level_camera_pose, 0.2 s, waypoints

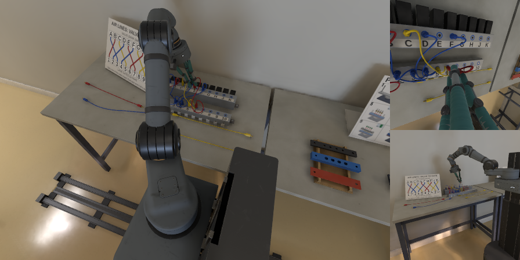R -12 633 726, 36 93 -9, 83 -27 49, 18. Base. Camera 798, 0 82 57, 100 0 0
R497658431536593491583473549018 B500500500

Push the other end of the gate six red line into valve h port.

R506658434540591498585463538000
